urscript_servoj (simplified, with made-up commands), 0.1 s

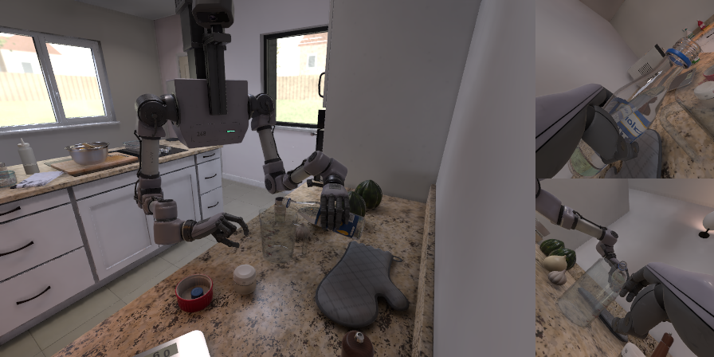R joints -13 9 120 91 -52 -81, 432 -75 1048, 55 64 -54, 19 53 83, 37, tips 15 20 124, 23 73 125, 5 73 126, -11 41 66, -27 37 59. L joints 16 2 110 47 -69 -39, 587 128 1105, 42 -38 -82, -56 61 -56, 40, tips 15 -16 123, 23 -71 125, 5 -71 124, -14 -78 121, -35 -82 108. Torso joints 583. Base. Camera 1023 -336 1467, -81 49 -33, 52 85 0
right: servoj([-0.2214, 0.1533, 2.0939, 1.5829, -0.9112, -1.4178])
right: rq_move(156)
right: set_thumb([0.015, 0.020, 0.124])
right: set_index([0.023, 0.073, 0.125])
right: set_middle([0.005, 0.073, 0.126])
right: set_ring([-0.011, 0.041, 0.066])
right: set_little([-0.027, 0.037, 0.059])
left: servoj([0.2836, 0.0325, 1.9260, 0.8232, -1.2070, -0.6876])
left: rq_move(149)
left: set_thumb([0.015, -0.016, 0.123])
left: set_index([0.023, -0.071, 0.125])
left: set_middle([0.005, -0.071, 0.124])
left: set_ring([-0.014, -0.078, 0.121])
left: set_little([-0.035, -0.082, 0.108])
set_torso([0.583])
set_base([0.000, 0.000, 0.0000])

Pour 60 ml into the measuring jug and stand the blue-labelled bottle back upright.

right: servoj([-0.2201, 0.1531, 2.0927, 1.5830, -0.9113, -1.4181])
right: rq_move(154)
right: set_ring([-0.012, 0.041, 0.066])
left: servoj([0.2804, 0.0196, 1.9446, 0.7952, -1.2034, -0.7344])
left: rq_move(190)
left: set_thumb([0.015, -0.044, 0.118])
left: set_index([0.024, -0.056, 0.121])
left: set_middle([0.006, -0.060, 0.119])
left: set_ring([-0.014, -0.072, 0.119])
left: set_little([-0.046, -0.076, 0.108])
set_base([0.000, 0.000, -0.0002])
